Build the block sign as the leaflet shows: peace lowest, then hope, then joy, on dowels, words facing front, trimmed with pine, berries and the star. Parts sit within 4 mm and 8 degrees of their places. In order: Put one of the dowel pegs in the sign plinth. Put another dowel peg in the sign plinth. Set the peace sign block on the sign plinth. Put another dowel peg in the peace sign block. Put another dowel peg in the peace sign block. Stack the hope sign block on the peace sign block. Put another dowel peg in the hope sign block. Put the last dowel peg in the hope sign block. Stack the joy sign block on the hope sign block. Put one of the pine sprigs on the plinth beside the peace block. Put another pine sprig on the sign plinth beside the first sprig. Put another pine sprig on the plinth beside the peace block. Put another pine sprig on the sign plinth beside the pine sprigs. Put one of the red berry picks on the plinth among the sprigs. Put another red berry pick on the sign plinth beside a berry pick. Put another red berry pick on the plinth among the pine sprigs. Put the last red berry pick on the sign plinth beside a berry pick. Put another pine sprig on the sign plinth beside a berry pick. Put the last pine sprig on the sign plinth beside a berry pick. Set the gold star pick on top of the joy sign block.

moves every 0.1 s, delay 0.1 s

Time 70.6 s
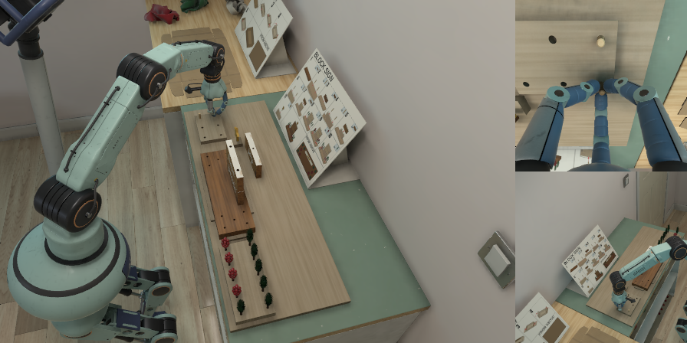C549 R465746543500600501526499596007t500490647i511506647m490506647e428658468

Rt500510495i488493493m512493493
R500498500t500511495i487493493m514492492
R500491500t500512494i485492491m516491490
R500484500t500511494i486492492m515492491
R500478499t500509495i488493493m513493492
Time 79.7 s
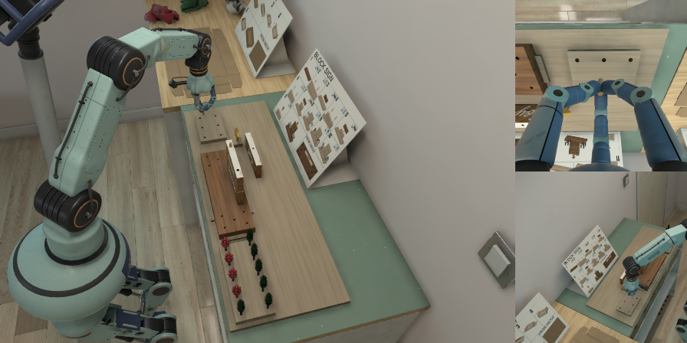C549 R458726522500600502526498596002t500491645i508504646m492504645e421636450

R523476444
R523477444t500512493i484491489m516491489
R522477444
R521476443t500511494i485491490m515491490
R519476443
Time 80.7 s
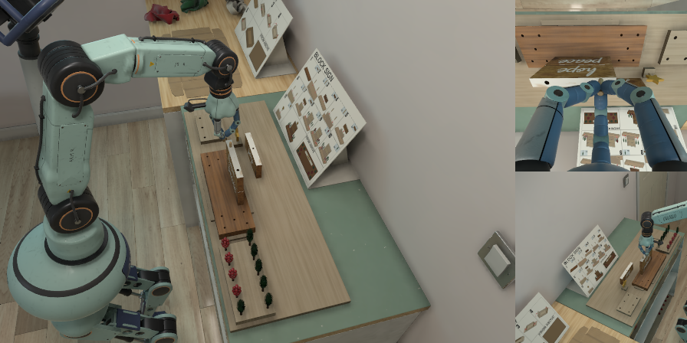C549 R482701462500600502526498597002t500490646i508504646m492504646e412619414

R524498452
R519508463t500510494i487493491m513492491
R512515476t500510495i487493492
R506516489m513493492
R502512497
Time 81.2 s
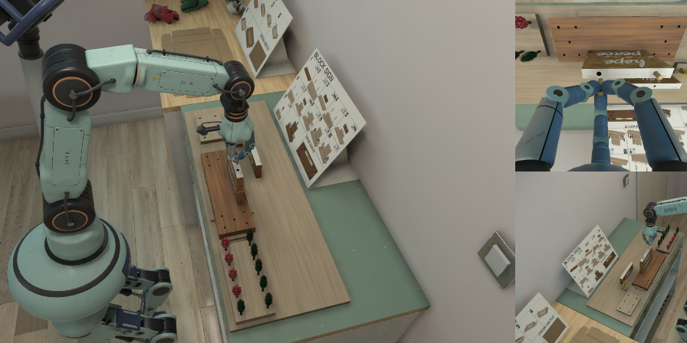C549 R491703442500600501526499597003t500490646i508504646m492504646e413619411

R500506500
R500502500
hold
hold
R500502500
R499504499i488493493m512493493
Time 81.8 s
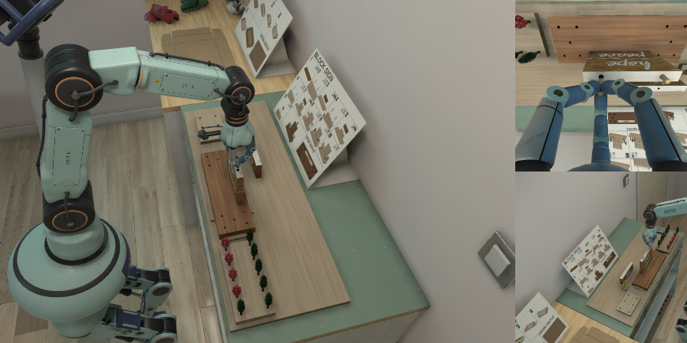C549 R492706442501600501526499597003t500490646i508504646m492504646e414619411

R499505499t500509495
R500505500
R500505500
R500505500
R500504500
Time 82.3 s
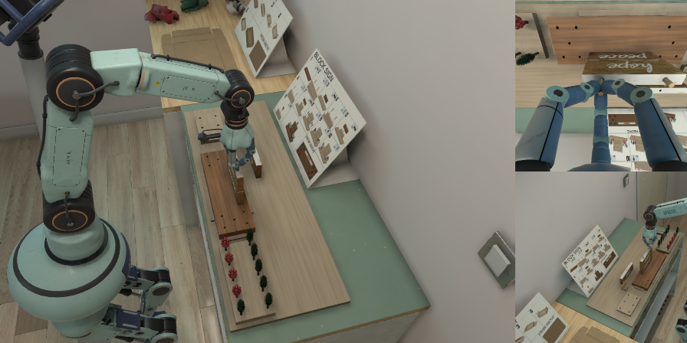C549 R491708441501600501526499597003t500490646i508504646m492504646e414619411

hold
hold
hold
R500501501498499501500
R501503501497500502500
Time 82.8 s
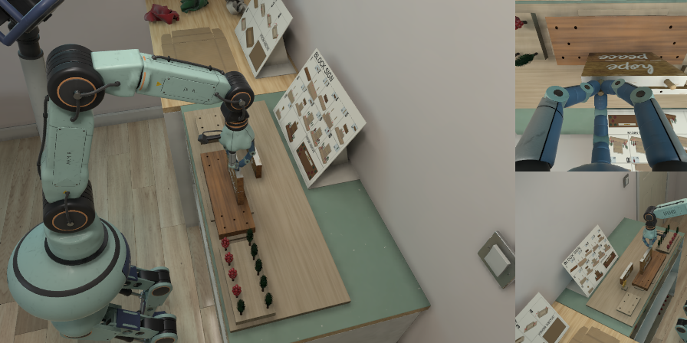C549 R491709441501600501526499597003t500490646i508504646m492504646e414619411

R501505501
R500506500500500501500
R500507500
R500506500t500507497i491495495m509495495
Rt500502499i497498498m503498498
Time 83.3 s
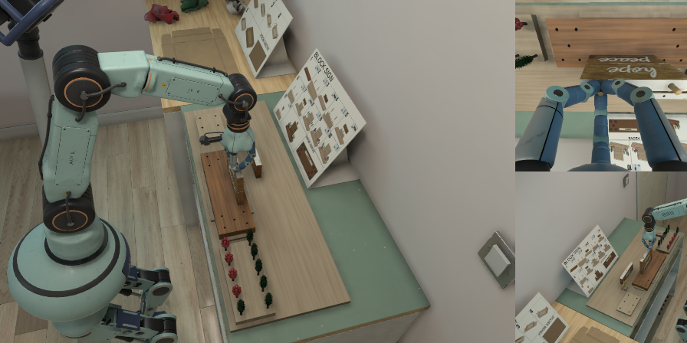C549 R492712442498600498526502597003t500490646i508504646m492504646e417620412

Rt500499500i501501500m499500500
Rt500497500i503502500m497502500
R500500500t500495500i504502500m496503500
Rt500490500i509506500m492505500
Rt500492500i508505500
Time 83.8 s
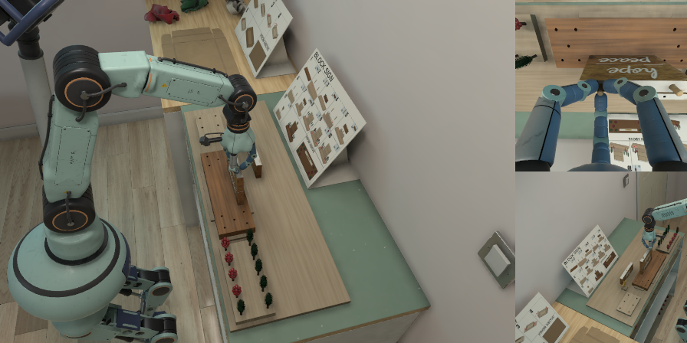C549 R492713442499600498526502597011t500486646i511506646m488507646e417620412

Rt500495500i505503500
R500498500t500495501i506503501m494503501
R500491500t500487501i512507501m488507501
R501483502
R505480510500502500500t500491500
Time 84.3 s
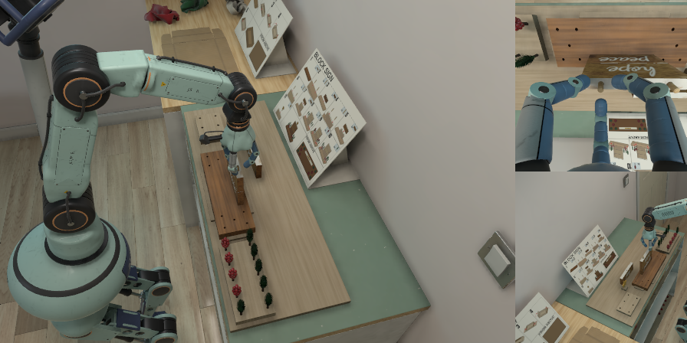C549 R492710442499600498526502597039t500472647i523513647m477513647e416620412

R511482521500506499500
R517493533500515498500
R522505540501523496500
R522515542503528495500
R519520541504530494500
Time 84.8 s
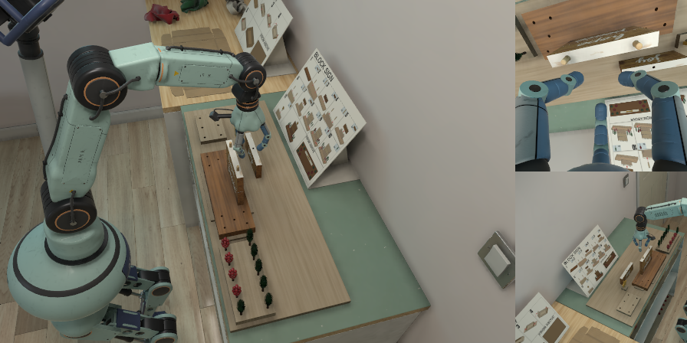C549 R500706457502600499550500587051t500466647i529517647m471517647e422623417

R516523540505531493500
R513526539505531492500
R507530538506530492500
R502532536507528493500
R497532531507522494500
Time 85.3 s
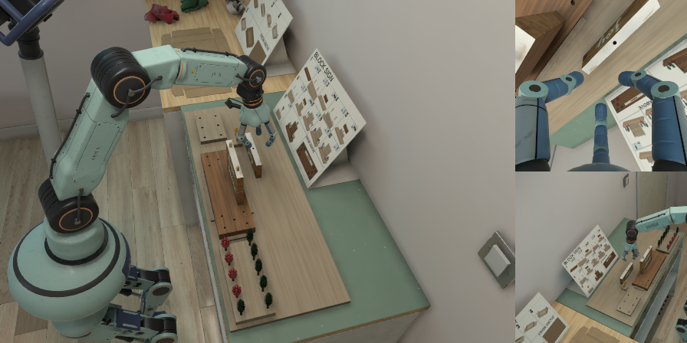C549 R506720478515599503588486546051t500466647i529517647m471517647e430630427

R495532526505516496500
R495526517503509498500
R497519509502503499500
R499510502
hold
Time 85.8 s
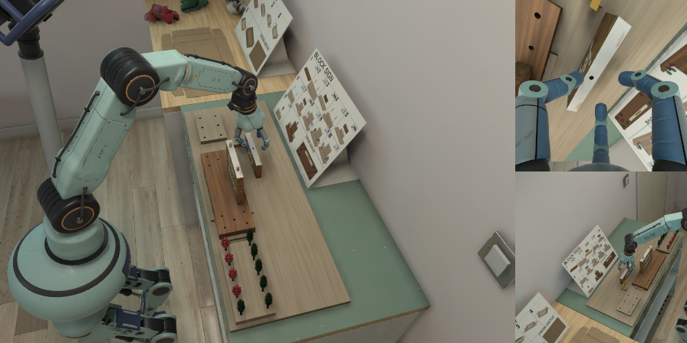C549 R505733488520598506594479526051t500466647i529517647m471517647e433634434

R500500500
hold
R500501500
R500509500500501499500
R500518500
R500522500
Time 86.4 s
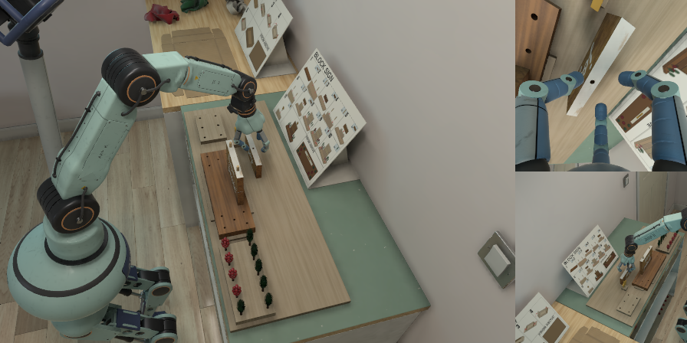C549 R505736488521598506594478525051t500466647i529517647m471517647e434634434

R500520499t500506500i495497500m505497500
R500512499
Rt500506500i495497500m505497500
Rt500506500i495497500m505497500
Rt500506500i495497500m505497500
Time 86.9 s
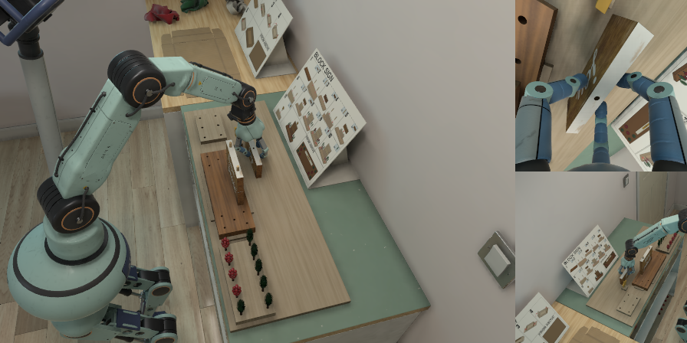C549 R505743488521598506594478525040t500472647i524514647m476514647e436637436

Rt500506500i495497500m505497500
Rt500506500i494497500m506497500
Rt500500499i494497499m506497499
Rt500500499i494496499m506496499
Ri494496499m506496499
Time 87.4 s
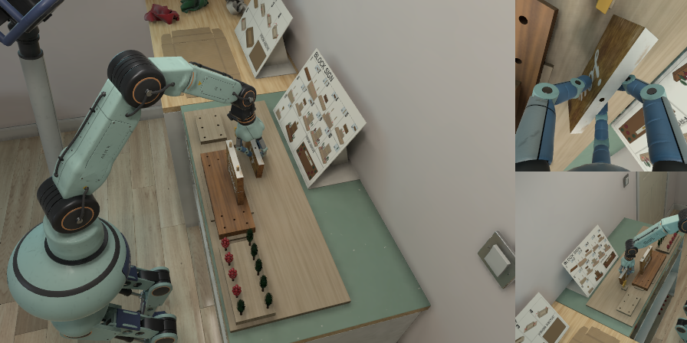C549 R505743488521598506594478525027t500476647i517511647m482511647e436637436

Ri495496499m505496499
Ri495496500m505496500
Ri495496500m505496500
Ri495496500m505496500
Rt500502499i494496499m506496499
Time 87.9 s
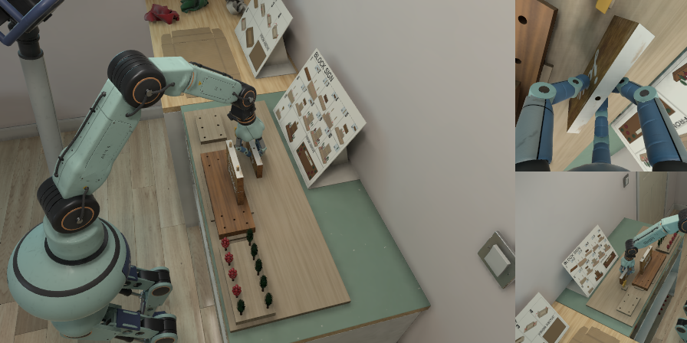C549 R505743488521598506594478525019t500475647i512507648m488508648e436637436

Ri494495499m507495499
Ri493495499m507495499
Rt500508497i492495495m507495495
Rt500514495i487491490m513491490
Rt500518493i483489486m517489486
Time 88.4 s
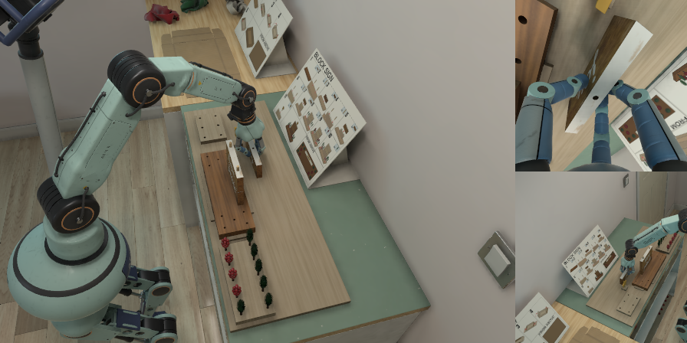C549 R505743488521598506594478525012t500474647i506505648m493505648e436637436

R500499500
R500493500
R500484500
R500472496
R500461490500500501500
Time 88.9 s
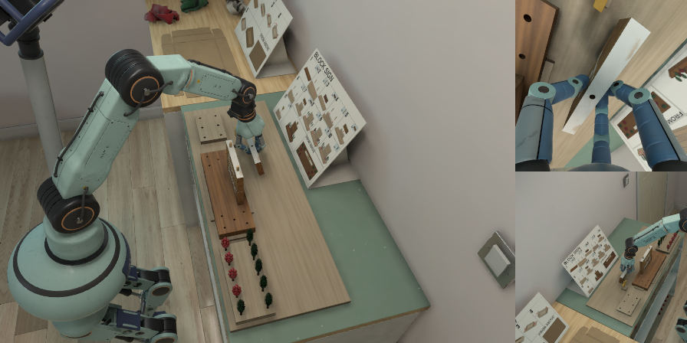C549 R505738488521598506594478525010t500474647i505504646m495504646e435636435

R499452481499500503500
R496447474499500505500
R491447470499500506500
R486450466498500506500
R483456463498500506500
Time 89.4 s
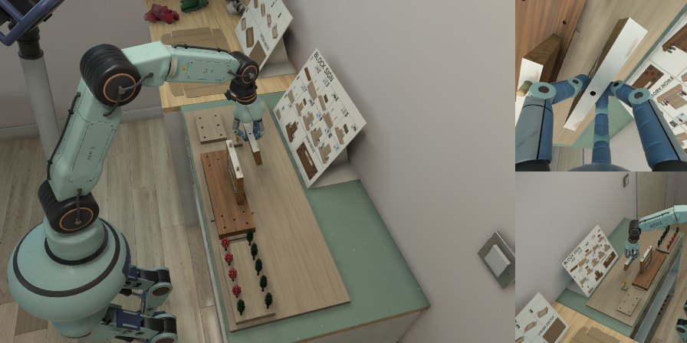C549 R502712475515599505595485526010t500474647i505504646m495504646e426627425

R480461461498500505500
R480470464498500504500
R483479469499500503500
R488490477499500502500
R492498485
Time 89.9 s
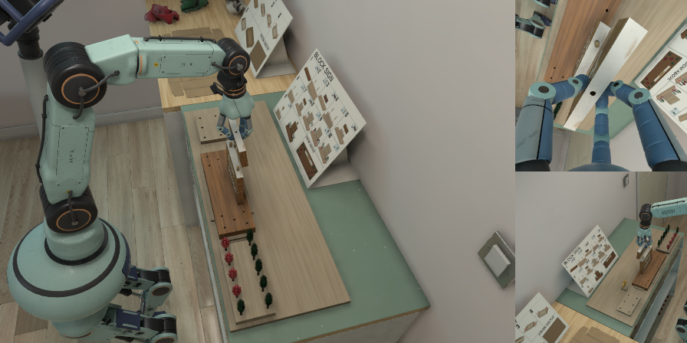C549 R492696457508600503596491526010t500474647i505504646m495504646e414619414

R496501493
hold
hold
hold
R500502500499500503500
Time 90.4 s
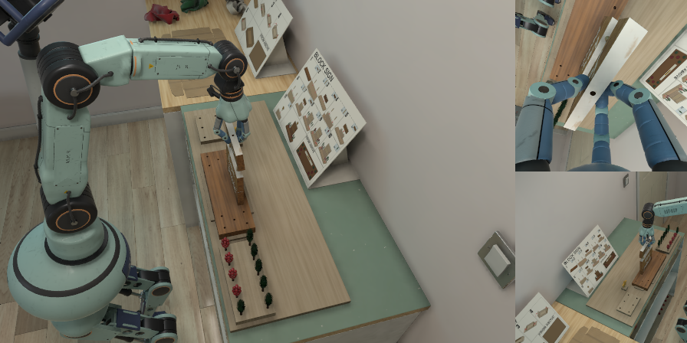C549 R491696454508600502596492526010t500474647i505504646m495504646e411618412

R501503500498500506500
R502504500498501507500
R501503500498501506500
R500502500499500504500
R500500500
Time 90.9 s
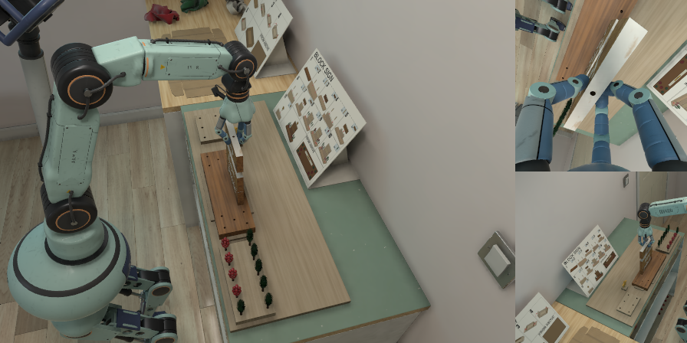C549 R491697454498600499597502526010t500474647i505504646m495504646e416620414

hold
hold
R500501500
R500502500501500500500
R500502500
R500502500
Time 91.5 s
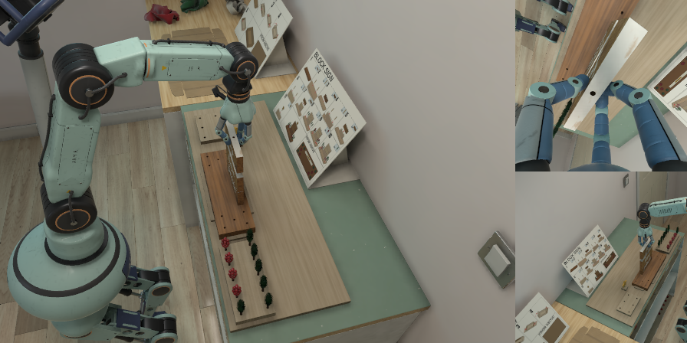C549 R491698454497600500597502526010t500474647i505504646m495504646e417621415

R500504500
R500506500
hold
hold
hold
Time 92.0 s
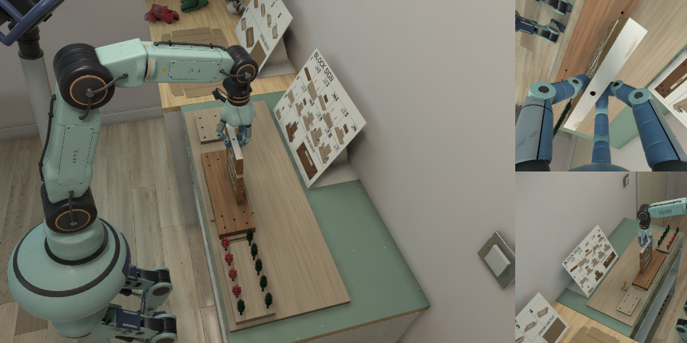C549 R491700454497600500597502526010t500474647i505504646m495504646e417621415

R500504500
R500508500
R500509500
R500507500t500513495i488492492m512492492
Rt500504499i496497498m504497498
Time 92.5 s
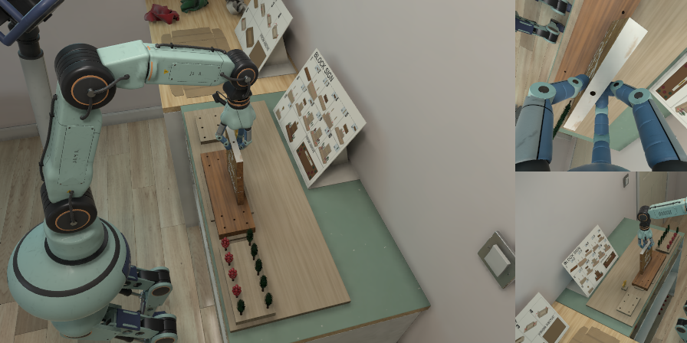C549 R491703454497600500597502526010t500474647i505504646m495504646e418621415

R499500500t500499500i501501500m499501500
Rt500497500i503502500m497502500
Rt500495500i504502500m496502500
R500500500t500484499i521511500m479511500
Rt500486499i521511500m479511500
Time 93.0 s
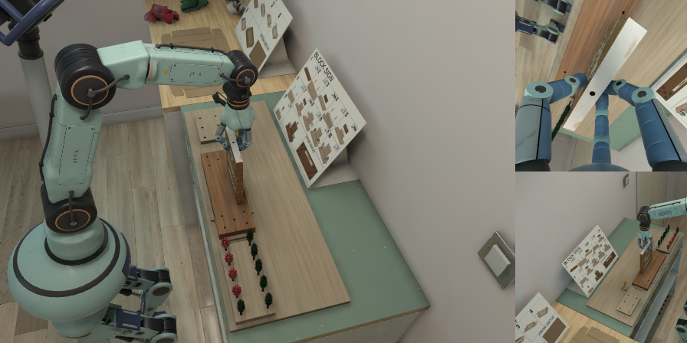C549 R491703454497600500597502526019t500470648i509506646m491506646e418621415

Rt500494499
Rt500504500
R500498500t500507500i497498500m503498500
R500492500t500512500i497498500m503498500
R500484500t500512500
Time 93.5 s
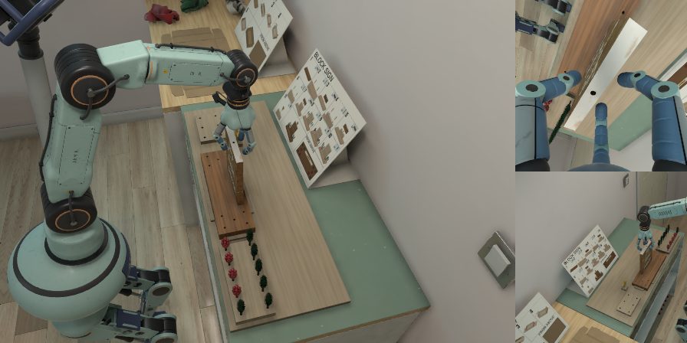C549 R491702454497600500597503526049t500464647i526516646m474516646e418621415

R501476498t500511500i497498500m504498500
R503474493500499500500t500505500i497498501
R509479480499497499500t500503500m503498501
R515489467497495499500i499499500m501499500
R518500457495491499500t500507498i493496497m507496498
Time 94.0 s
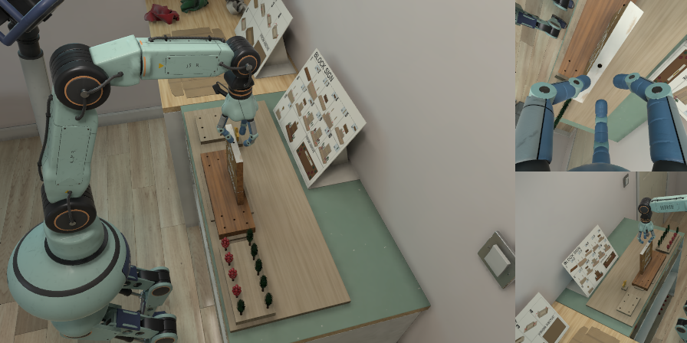C549 R494691448499600499596502529034t500476647i522513647m478513647e416620413

R519510452492487498500t500500499i498499500m501499500
R517519451490485498500t500499500
R513525453489485498500m498501501
R509531454489485499500
R504535456488485499500
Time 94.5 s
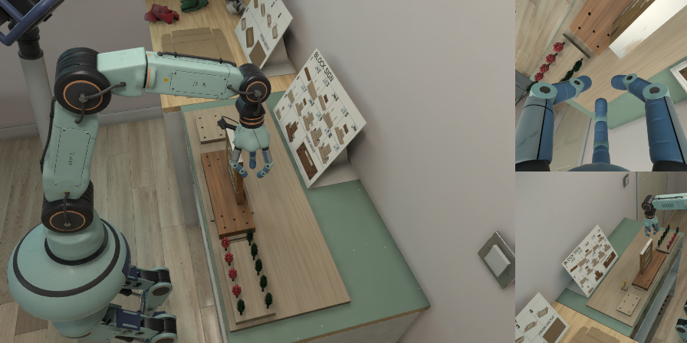C549 R503700422503599484586505551031t500477646i520512647m480512647e418621411

R499538459488485499500
R496541464489486499500
R495542470491490500500
R495541478494494500500
R496536488497497500500
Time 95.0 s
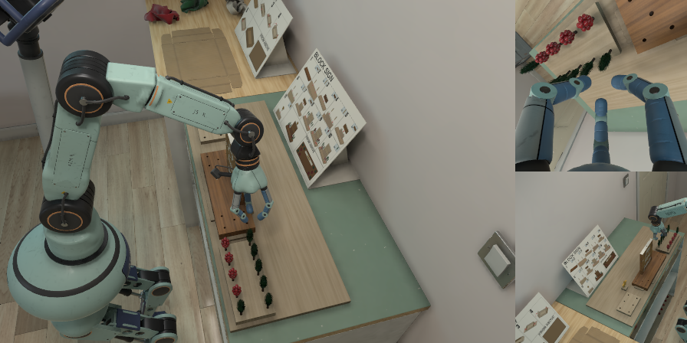C549 R502721403509594468573516567031t500477646i520512647m480512647e420621409

R498529496
R500523499
R500516500
R500508501
hold
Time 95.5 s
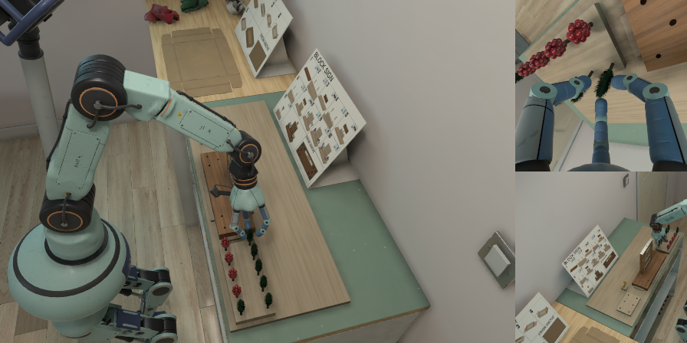C549 R502733400509594467572517568031t500477646i520512647m480512647e426624410

R499500500
hold
Rt500505500i495497500m504498500
hold
Rt500505500i495497500m504497500
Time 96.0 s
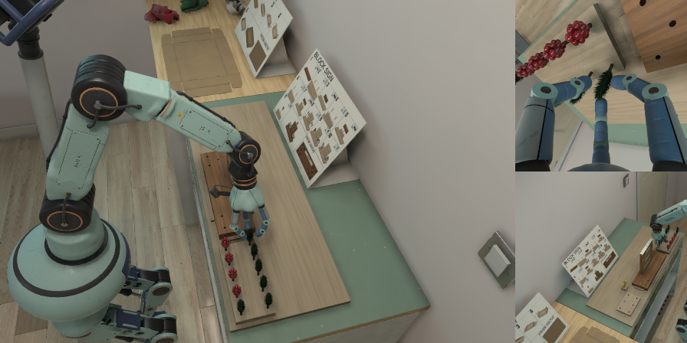C549 R501734400509594467572517568027t500479647i519511647m481511647e426624410

Rt500504500i496497499m504497500
Rt500506497i491495495m508495496
Rt500516492i479488487m520489488
R500499500t500523486i471483478m529484478
R500492500t500521488i474485481m526485481
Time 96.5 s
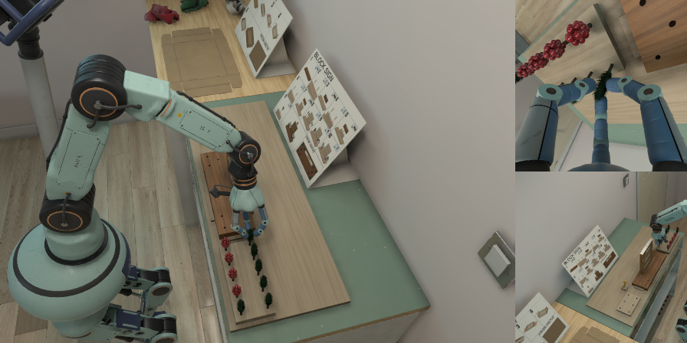C549 R501734400509594467572517568017t500484646i514508646m485508646e426624410

R501485500i473485481
R500480499i472484480m526485481
R498476501t500521488i472484479m527484480
R489471509
R479470519
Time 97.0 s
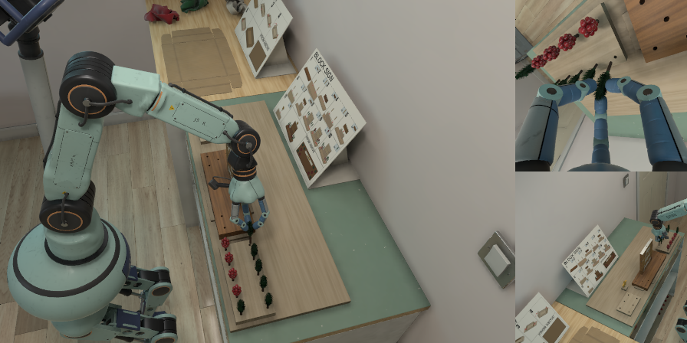C549 R501724401510594467572516568015t500485645i513508645m486508645e422622409

R467474531
R460482540
R458489545501500501500
R460494548502500501500
R463498551502500501500
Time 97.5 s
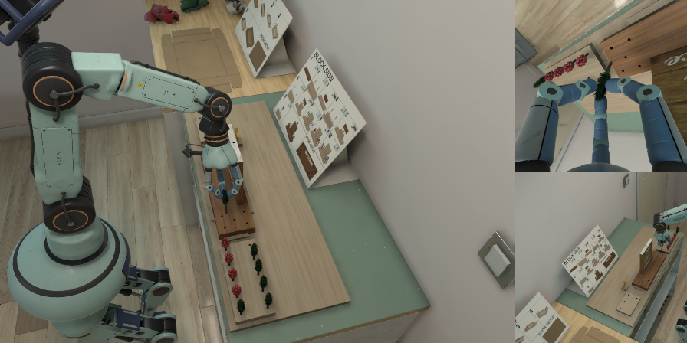C549 R481713421510594468572516568015t500485645i513508645m486508645e405617408

R465501553502500501500
R469503556503500502500
R474504559
R480506561503500501500
R486507562
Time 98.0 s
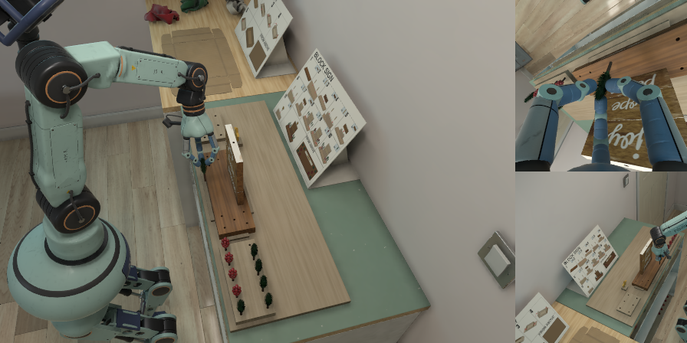C549 R465713447509595470571515569015t500485645i513508645m486508645e405617410

R495508562502501501500
R505510559502501502500
R520511546503500501500
R532510531
R539508514
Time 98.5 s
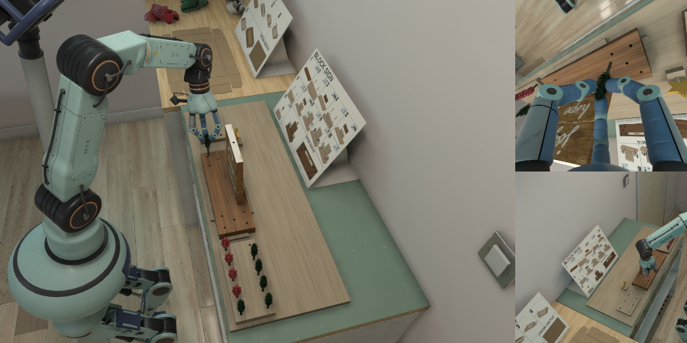C549 R467718479508596473571514569015t500485645i513508645m486508645e416623428

R539508502
R530507497
R518506496
R508503498
hold
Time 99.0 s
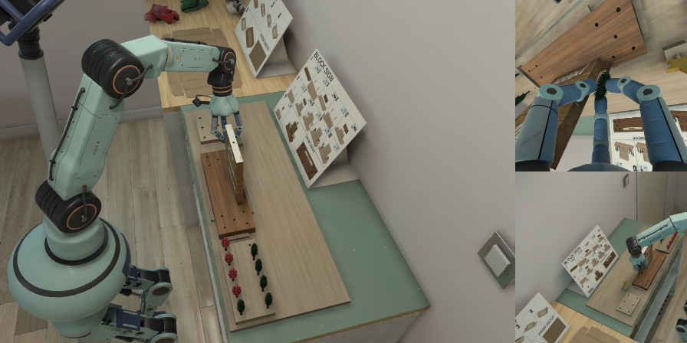C549 R482721480508596474571513569015t500485645i513508645m486508645e425629435

Ri473485480m527486481
hold
R500502500
R499509500
R498515501
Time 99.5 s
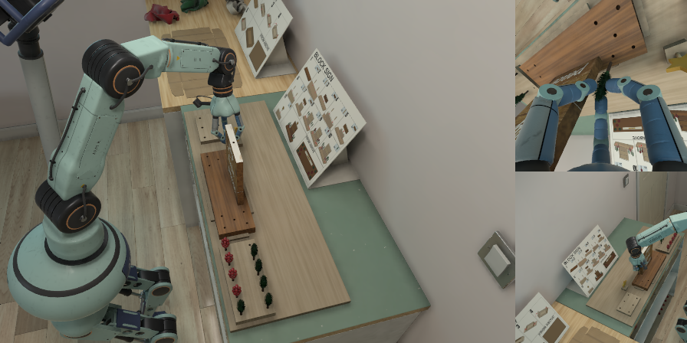C549 R482722480508596474571513569015t500485645i513508646m486508645e425630435

R499514501
R500511500
R500508500
R500506500
R500504500
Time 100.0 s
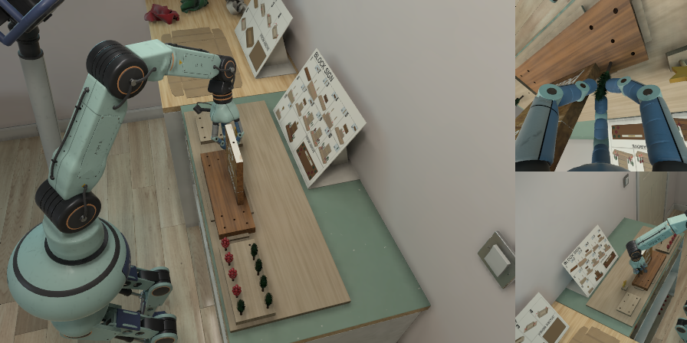C549 R482728480508596474571513569015t500485645i513508646m486508645e426631436

hold
hold
hold
R501504499501500501500
R501508499502500502500
R501508499
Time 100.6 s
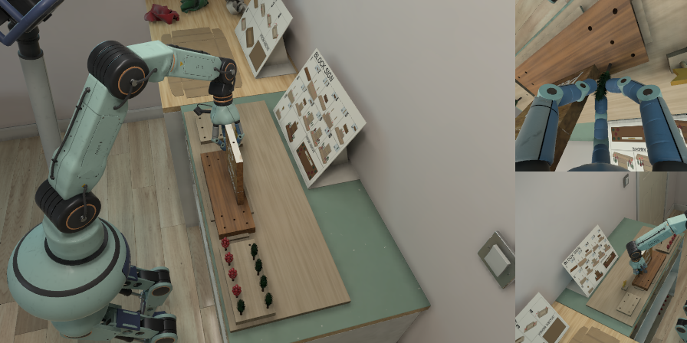C549 R482730480507596475571513569015t500485645i513508646m486508645e427631437

R500506500t500516492i479488487m521488487
Rt500505497i492496496m508496496
R500500500t500499500i501500500m499500500
Rt500497500i503502500m498502500
Rt500495500i504502500m496502500
Rt500493500i507504500m494504500
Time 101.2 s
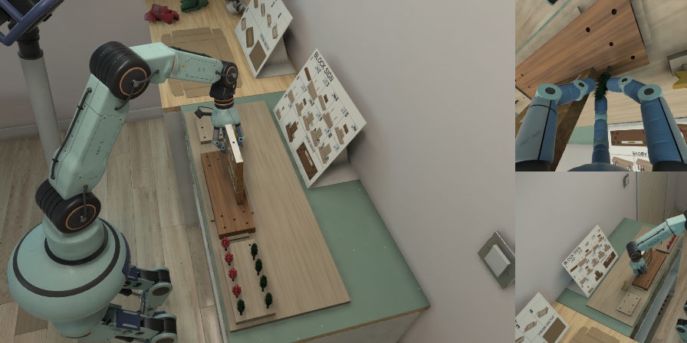C549 R482732480506597476571513569020t500483645i515509646m484509646e428632437

Rt500494501m495503501
Rt500496501m497502501
hold
hold
R500492500
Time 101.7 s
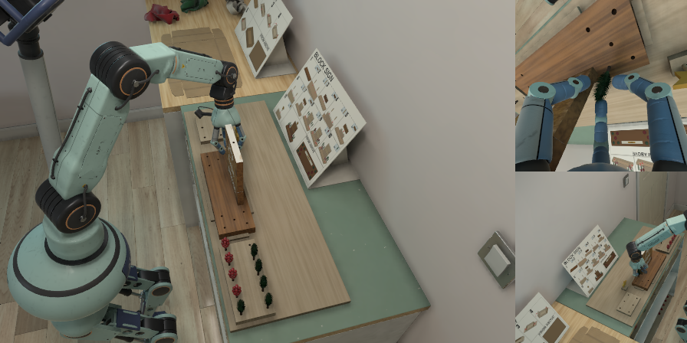C549 R482732480506597476571513569034t500476646i522513646m478513646e428632437

R499484500t500504499i495497498m506497498
R496478501t500501500i498499500m501499500
R491476502t500506498i493496497m508495497
R478475503t500499501i502501501m499500501
R465476501i502501501m498501501
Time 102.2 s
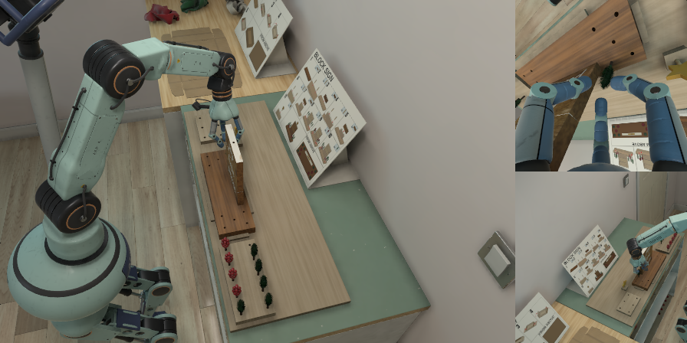C549 R480723480507597476571513569028t500478646i519511645m481511646e425629434

R460476492
R463478480500500501500
R477482464501499502500
R492485450503498502500
R506489442504498502500
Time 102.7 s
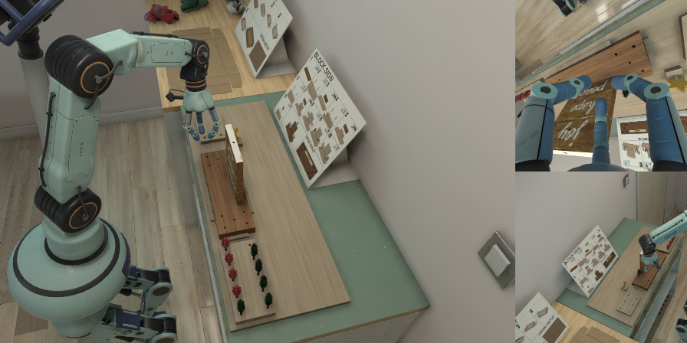C549 R462711472506597477570512570031t500477647i520512646m480511647e411620421

R514492439504497502500
R519494440505496503500
R522496442505496502500
R525498441505497502500
R527500441504496502500
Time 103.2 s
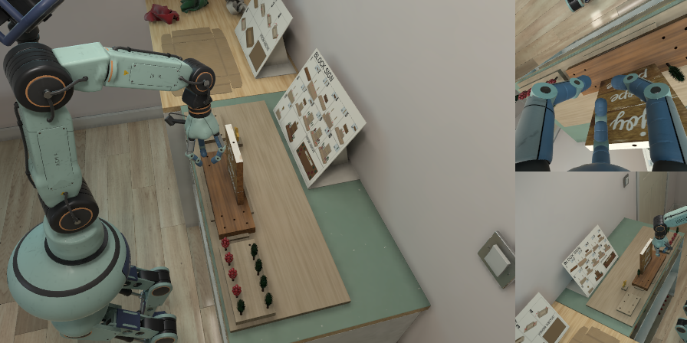C549 R470707441504599487565507575031t500477647i520512646m480512647e399615405

R529502443504496501500
R530505444504496501500
R532508444504496501500
R534512446504497500500
R536518449503498500500
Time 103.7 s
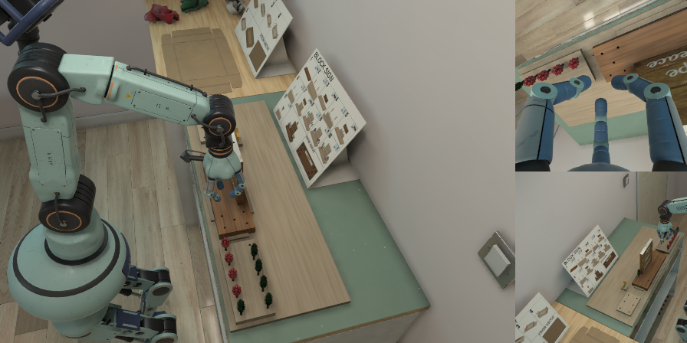C549 R485709411501600497560502580031t500477647i520512646m480512647e404616406

R536524453502498500500
R533530463
R527534473
R517534485
R507531494
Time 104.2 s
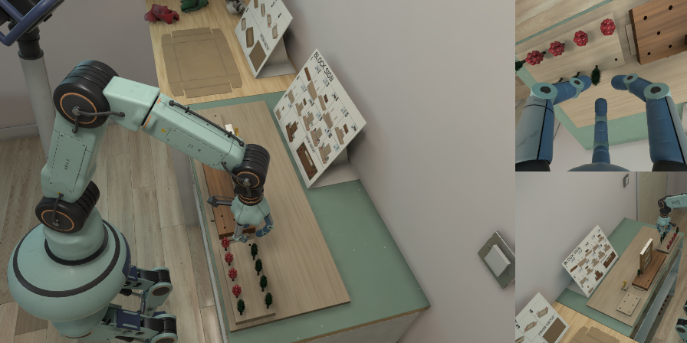C549 R503722390500600501557499582031t500477647i520512646m480512647e425623402

R502524499
R501518500
R500510500
R500503499
hold
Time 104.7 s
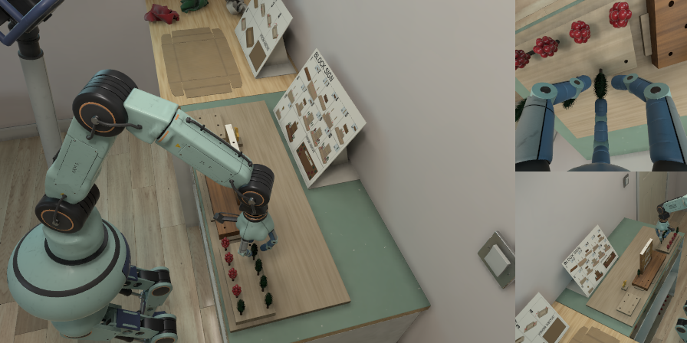C549 R505734388501600500557499582031t500477647i520512646m480512647e431626401

hold
Rt500505500i497498501m504498500
hold
Rt500506500i496498500m504498500
Rt500504500i495497500m504497500
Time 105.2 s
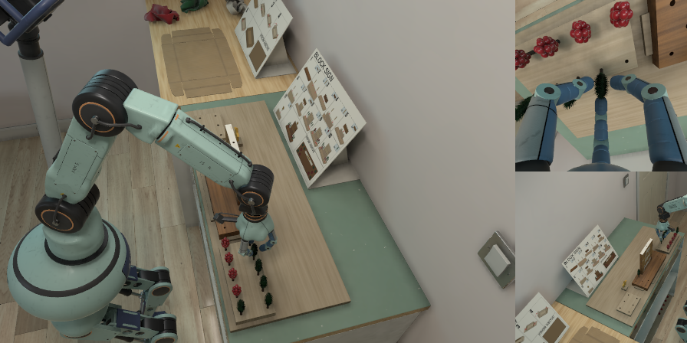C549 R505734388501600500557499582024t500481647i518511647m483510647e431626401

Rt500504499i495497498m505497498
Rt500511494i485491492m515492492
Rt500503498i496498498m504498498
Rt500508496i490495495m510495495
Rt500513494i483491490m516491491
